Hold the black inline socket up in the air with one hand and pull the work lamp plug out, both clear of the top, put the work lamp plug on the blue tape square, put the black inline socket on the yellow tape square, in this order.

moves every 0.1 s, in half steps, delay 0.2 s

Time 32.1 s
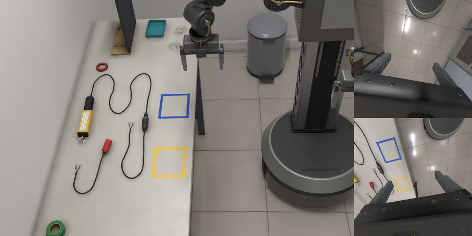C550 R495763529500600500600500493110e494677590 L606764477500600500600500493110e658681521

hold
R480500505498500500500 L488498504500500506500
R448500509494500500500 L470494513502500516500
R416502514490498500500 L451490523503500526500
R398504517488498500460 L439486528503500532460
R388504519486498502460 L433486530505500534460
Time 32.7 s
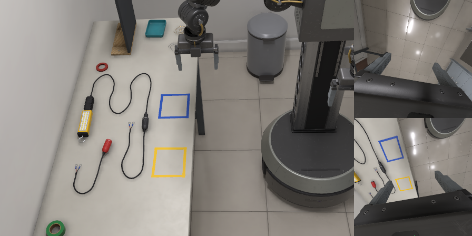C550 R486764530500600496600500494110e492680594 L601763479490600501599510493110e661681519

R386502519486498502460 L435486528505500536461
R388502519488500502462 L435486528505500536500
R386502519488500502500 L433484530505500538500
R388502517486498502500 L431484532505500536500
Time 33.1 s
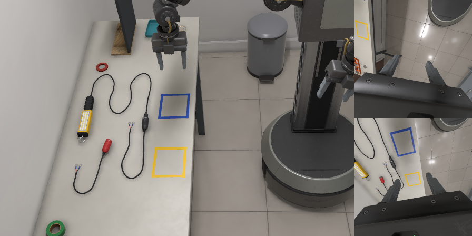C550 R463764534500599487600499495053e488686601 L587760485467594504594533494069e669683513

R386502517486498502500e488518496 L433482532505500536500
R398502517488500502500 L441484528503500532500
R416500514490500502500 L454488519503500526500
R448500507 L472492511502500516500
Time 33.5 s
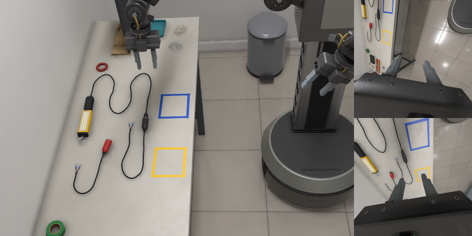C550 R441765538500598478600499496043e485690600 L574757491446584506584554495057e673689508

R476498503 L488496506
R494498502500500502500
L502500502500500502500
hold
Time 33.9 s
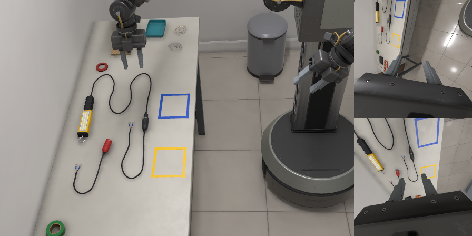C550 R434765539499597476600500496043e484691598 L570756493440580507580560496057e674691506

hold
hold
R502506500e500506502 L500506500e500508500
R502516500e500516502 L500516500e500518500
R502528500e500528500 L500528500e500528500
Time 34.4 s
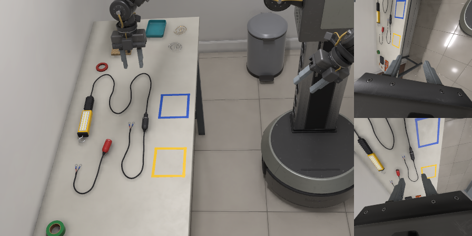C550 R434765539499597476600500496043e484691599 L570756493440579507579561496057e674691506

R500536500e500536500 L500536500e500538500
R500546500e498544500 L500546500e500544498
R500554500e496550502 L502556500e500550496
R500552500e498548502 L502552500e500548498
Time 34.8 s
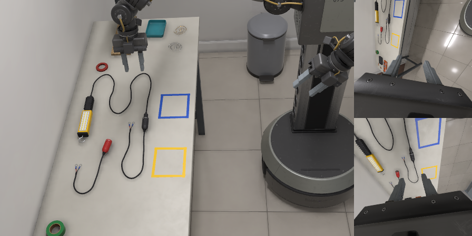C550 R434771539499597476600500496043e484698599 L570762493440579507579561496057e674699506

R500548500e498546502 L500546500e500546500
R500542500e500544500 L500540500e500542502
R502540500e500544500 L502542500e500542500
R500542500e500544500 L502544500e500544500
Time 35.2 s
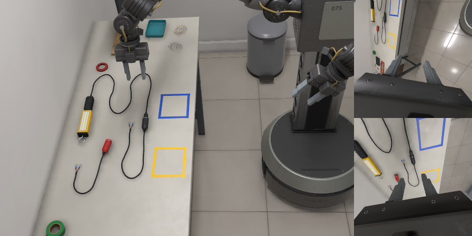C550 R434781539499597476600500496043e483708599 L570772493440579507579561496057e674708505

R500544500e500544500 L502544500e500544500
R500544500e500544500 L500544500e498544500
R502542500e500542500 L500542500e500544500
R502540500e502542500 L500540500e500542500
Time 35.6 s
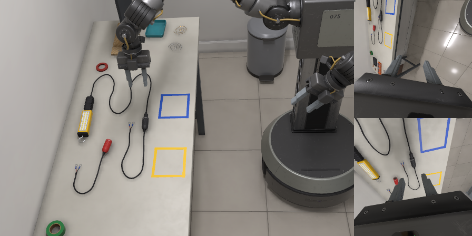C550 R434790539499597476600500496043e483717599 L570781493440579507579561496057e674717505

R500542500e500542500 L500542500e500544500
R500542500e500542500 L502542500e500542500
R500540500e500540500 L500540500e500540502
R500540500e500542502 L500540500e500540502
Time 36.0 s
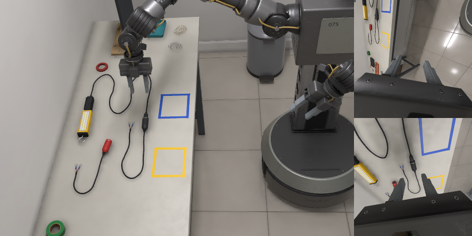C550 R434799539499597476600500496043e483725599 L570790493440579507579561496057e674725505

R500540500e500542502 L500540502e500542500
R502540500e500542502 L502540502e500542500
R502540500e502542500 L502542500e500542500
R500542500e502544500 L502544500e500544500
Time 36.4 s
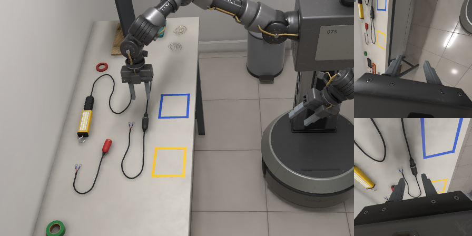C550 R434807539499597476600500496043e483734599 L570798493440579507579561496057e674734505

R500546500e500546500 L500546500e500546500
R500542500e500544500 L500542500e500544500
R500536502e504538500 L500534500e500540502
R500524502e506530498 L500524500e500532504
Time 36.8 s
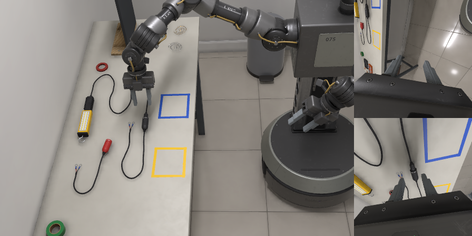C550 R434816539499597476600500496043e483743599 L570807493440579507579561496057e674743505

R502512500 L502512500
hold
hold
hold
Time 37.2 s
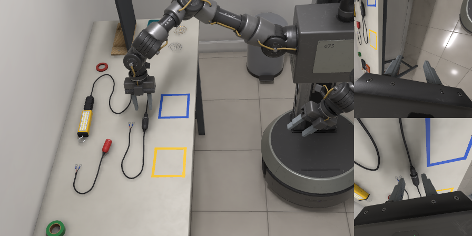C550 R434820539499597476600500496043e484746598 L570811493440579507579561496057e674747506

hold
hold
R502518500
R502538500 L500500500
R500550500
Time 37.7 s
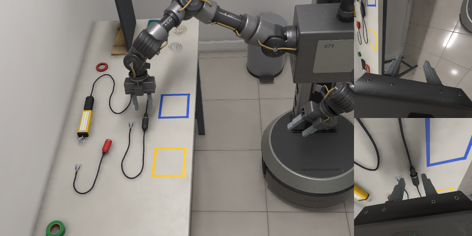C550 R434820539499597476600500496043e483747599 L570811493440579507579561496057e674747506

R500550500
R500538498
R502526500
R502514500
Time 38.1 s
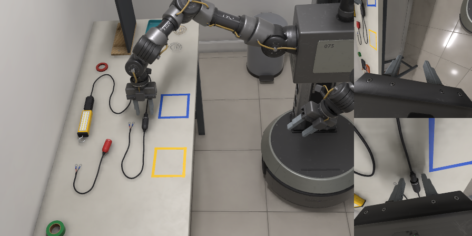C550 R434830539499597476600500496043e480753600 L570811493440579507579561496057e674747506

hold
hold
R500498500500500500460
R500500500500500500460
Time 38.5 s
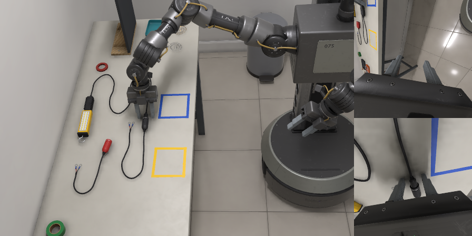C550 R435833538499597476600500496043e480754600 L570811493440579507579561496057e674747506

R500500502500500502460
R500500502500500500467
hold
hold
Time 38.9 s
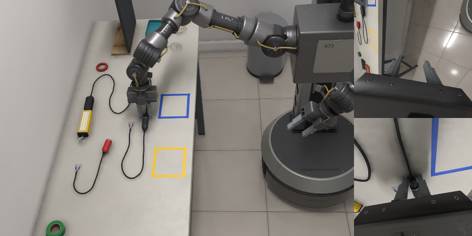C550 R434833539498597476600501496017e480754601 L570811493440579507579561496057e674747506

hold
hold
R502474500 L488496506500500506500
R504448498 L474492513500500514500
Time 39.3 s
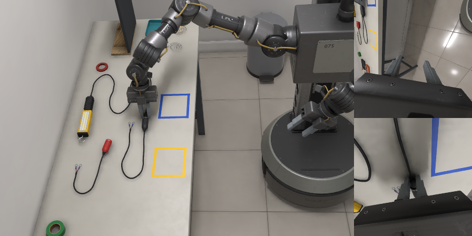C550 R434832539499597476600500496016e480754600 L570811493440579507579561496057e674747506

R522424495 L464490517503502520500
R546420493 L462488519503500522500
R576436488500496494500 L459486521503500524500
R598456486500492488500 L455484521503500526500
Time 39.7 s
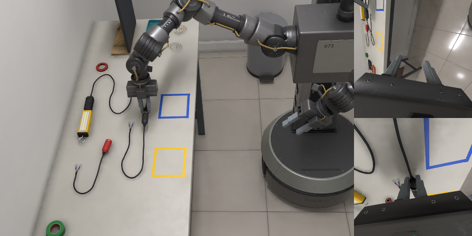C550 R439820538499597476600500496016e484746601 L564810495431572508572569496057e674750504

R610474483500490486500 L454488519503500526500
R614480481500490488500e515486526 L455488521503500526500
R612480481502492488500 L459486521503500524500
R616480483502492488500 L459484521503500524500
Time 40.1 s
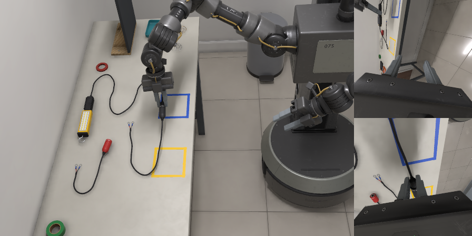C550 R459813534507597476600493501016e487742606 L554807499420559509559581498057e673757501

R614480483500492488500 L456484519503500524500
R612482483500492488500 L457488521503502524500
R612480481500492488500 L456486519503500526500
R612480481502492488500 L458486519503500526500
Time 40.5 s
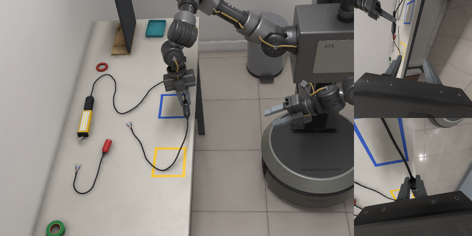C550 R481809531515596477599486506016e489741609 L546804504411545511545589499057e670764499

R614480481500492488500 L459486521503500526500
R612480483500492488500 L461486521503500524500
R604482485500492488500 L462486519503500522500
R592484486500494490500 L466488517503500520500
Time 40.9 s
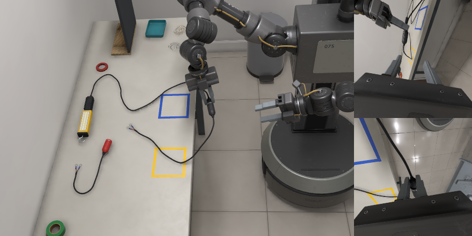C550 R504805527522595478597480511016e489741607 L537801508405529511529596501057e666773497

R578486486500494490500 L472490513502500518500
R558488491500496492500 L480492511502500514500
R534494495 L488494506
hold
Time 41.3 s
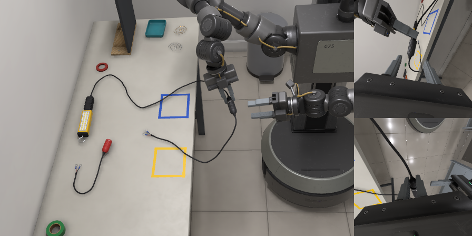C550 R519803525528594480596474515016e489740604 L531799510402517512517598502057e662779497

hold
hold
hold
hold
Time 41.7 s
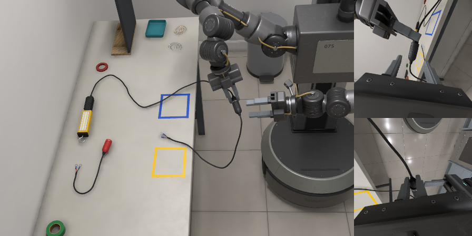C550 R521802525529593479595473515016e489740604 L531799511402516512516599502057e661780497

hold
hold
hold
hold
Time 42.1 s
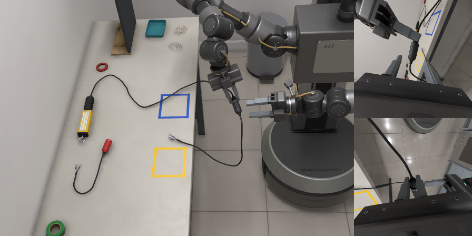C550 R520802525529593479595473515016e489740604 L531799511402516512516599502057e661780497

hold
L484500502
L466502505498500500500
L454506509e455492521
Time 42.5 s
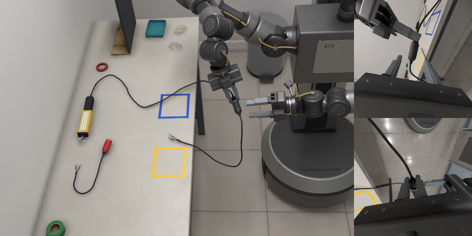C550 R521802525529593479595474515016e489740604 L530799511402516512516599502057e661780497

L456506507e455486523
L466504505e464490519
L478502503
L490502500
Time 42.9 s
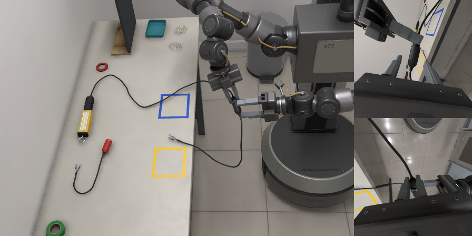C550 R520803525529593479595473515016e489740604 L521800512402516512517599502057e652779502

hold
L500500500
R502498500 L500498500500500500460
L500498500500500500460
L500500500500500500460
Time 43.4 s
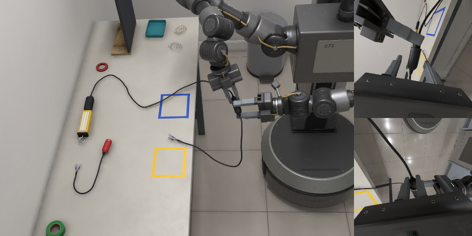C550 R521802525529593479595473515016e489740604 L520800512402516512517599502057e650779502

hold
L500500500500498500460
L500498500500498500471
hold
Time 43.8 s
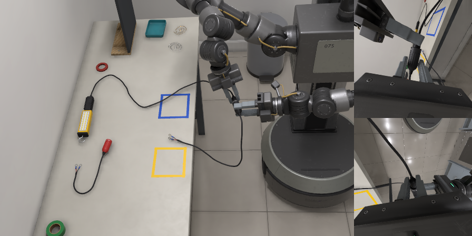C550 R521802525529593479595474515016e489740604 L520801512402516512517599502024e650779502

hold
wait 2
R500500508
R498500516
R497500520
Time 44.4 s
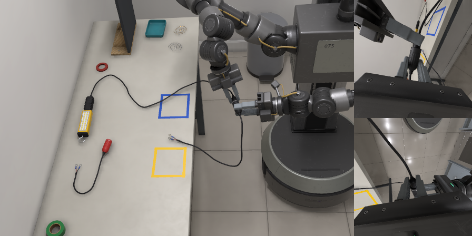C550 R521802525529593479595474515016e489740604 L520800512402516511517599502024e650779502

R497500522 L502500494
R497500522e504500518
R499500524
R497500528
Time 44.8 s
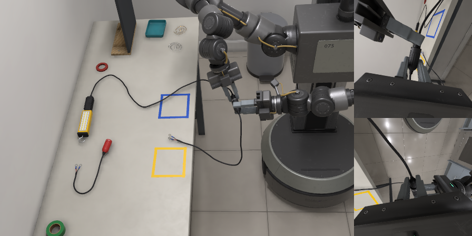C550 R520802527529593478595474515016e488742607 L519800515402516513517599502024e649779503

R497500532
R495500538
R495498536
R497500522
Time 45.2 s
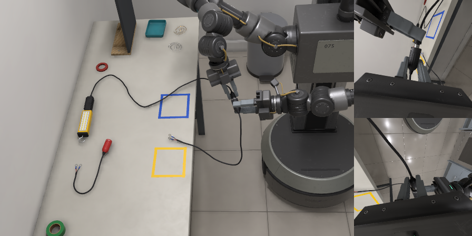C550 R519803532529593479595473515016e488743612 L519801513402516511517599502024e650779502

hold
hold
hold
R502498500
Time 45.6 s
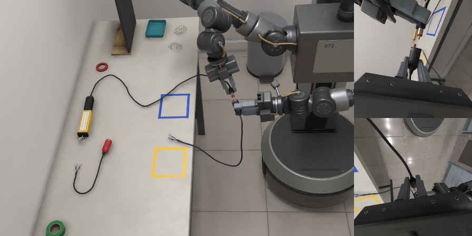C550 R519803536529593479595473515016e488744615 L519800512402516511517599502024e650779502

hold
hold
R502498502
hold
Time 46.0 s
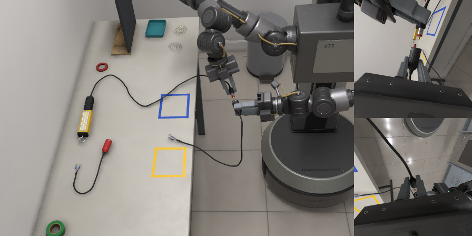C550 R519802536529593479595474515016e488744615 L519800512402516511517599502024e650779502

hold
hold
hold
hold
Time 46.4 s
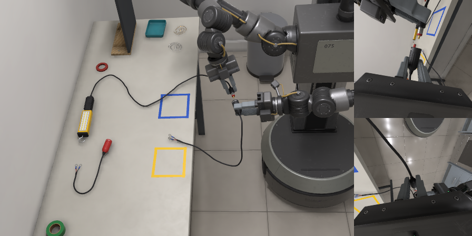C550 R519802536529593479595474515016e488744615 L519800512402516511517599502024e650779502

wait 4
R474506507500504504500
R446514515500510508500
R419522524500516512500
R401528529500518514500
R391530531502520516500e515494534
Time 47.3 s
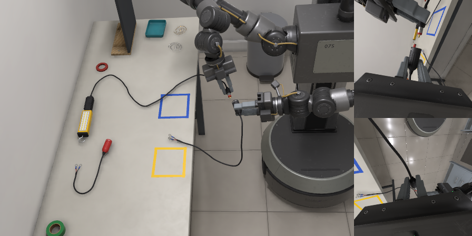C550 R512804538526594478597476511016e488746618 L520800512402516511517599502024e650779502

R387532533502522518500e525482531
R389530535502522518500e521486525
R391530533500520518500e507502520
R389532533501522520500
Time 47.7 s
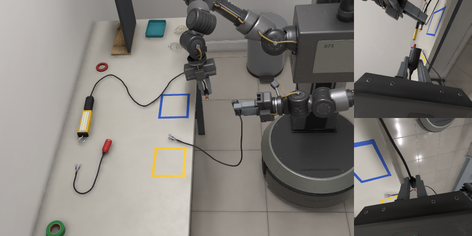C550 R490811544513596476599486497016e491745624 L519801512402516511517599502024e650779502

R393538531501524520500
R417548526500518514500
R438558520500510510500
R466560511
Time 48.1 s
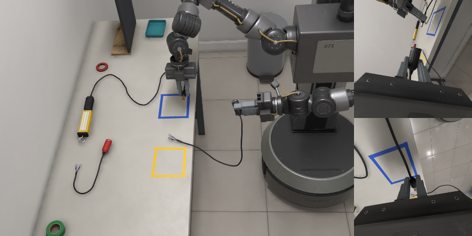C550 R469818550498597476598497483016e490748627 L519801512402516511517599502024e650779502

R486556504
R498544500
R502534500500500500528
R502518500
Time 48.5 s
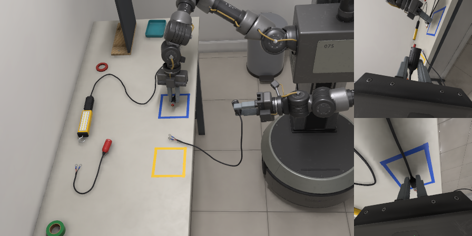C550 R463829552495597476598500480016e486754627 L519801512402516511517599502024e650779502

hold
hold
hold
hold
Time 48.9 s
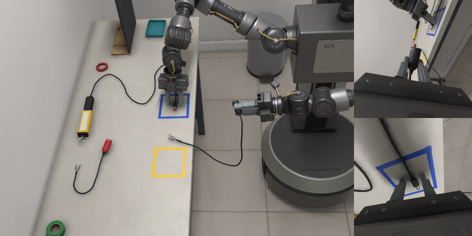C550 R463833552495597476598500480044e486755627 L520800512402516511517599502024e650779502

R500474500
R504446498
R524426487498496498500
R549426475496488496513
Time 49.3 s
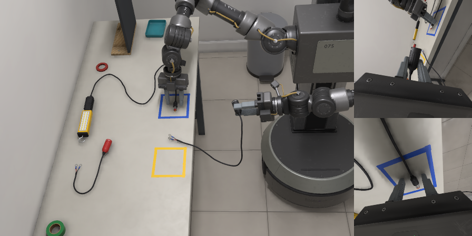C550 R463828552495597476598500480044e487753627 L519801512402516511517599502024e650779502

R575438460494482494500
R591452452492478492500
R601462447490476490500
R603462445490474490500
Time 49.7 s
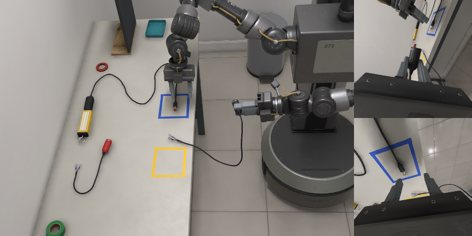C550 R476815545501596472599496490057e489748626 L520800512402516511517599502024e650779502

R603464447490474490500e497490476
R603462447490474488500
R603464453492476488500
R603464461492480490500
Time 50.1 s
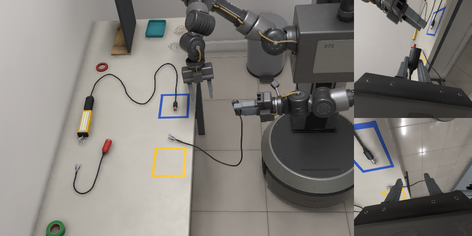C550 R496808534512594467599490508057e489746621 L519800512402516511517599502024e650779502

R597468474494488494500
R590472480
R565484468
R541498453
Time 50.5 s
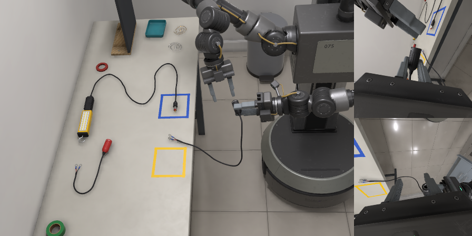C550 R516801528519592465598487518057e490743616 L519800512402516511517599502024e650779502

R519506452
R509506462
R503502480
hold
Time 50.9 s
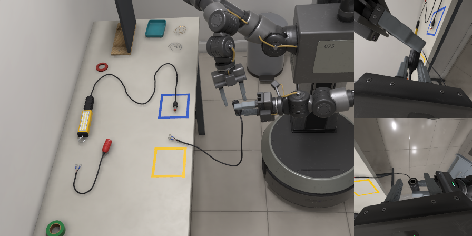C550 R521802520519592465597486518057e491738607 L519801512402516511517599502024e650779502

hold
R500500500500500500460
R500500500500500500460
R502498500500500500460
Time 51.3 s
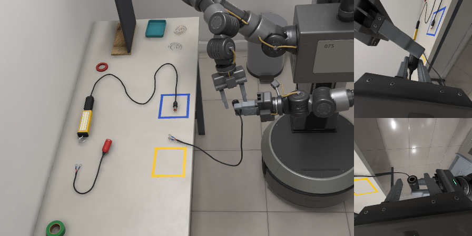C550 R521802519520592465597486518057e491738606 L519800512402516511517599502024e650779502

R502498500500500500460
R500500500500500500460
hold
hold
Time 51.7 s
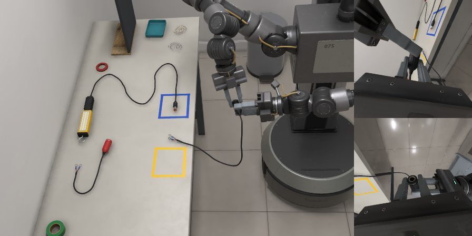C550 R521802519519592465597486518024e491738606 L520800512402516511517599502024e650779502

hold
L500498500500500502533
hold
hold
hold
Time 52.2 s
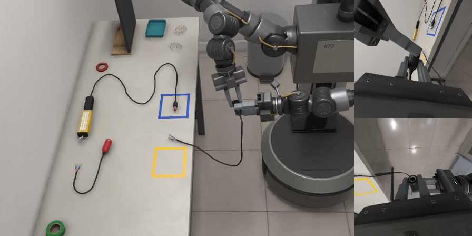C550 R521802519519592465597486518024e491738606 L520800512402516511516599502032e650779502

hold
R502498500
R490498500 L518498498
R468498503 L546494495500502500500
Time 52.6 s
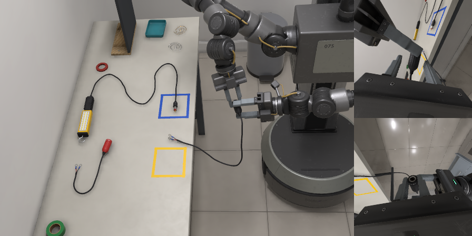C550 R521802519520592465597486518024e491738606 L519800512402516511516599502057e650779502

R442504499 L572488490
R420510488500502502500 L586486488
R409520474500508504500 L580488490
R405528460500516508500 L568490490502502500500
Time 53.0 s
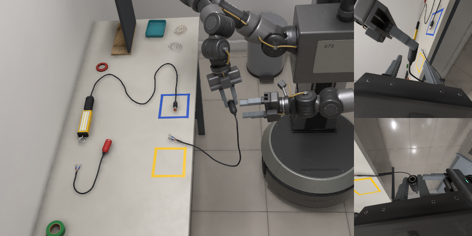C550 R513802519520591465597486518024e489741607 L529799511402516512516599502057e662777498

R409532452500520510500 L546494495
R411534448500520510500 L522496497
R411534446500518508500
R409534446500518508500
